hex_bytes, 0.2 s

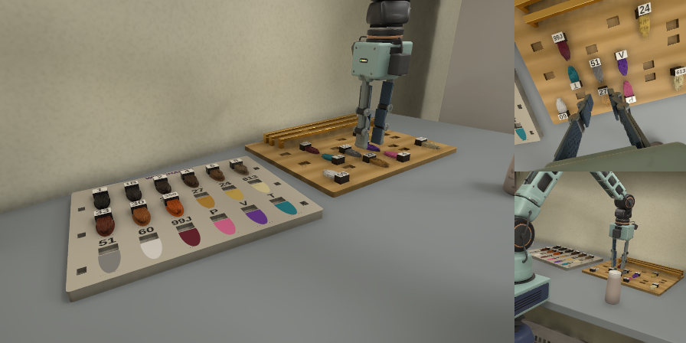R 229 205 639, -2 100 2, 86 1 52, 36. Base. Camera 275, -1 40 92, 100 4 0

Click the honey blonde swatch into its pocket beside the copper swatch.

81084887B800800800BD0800800800
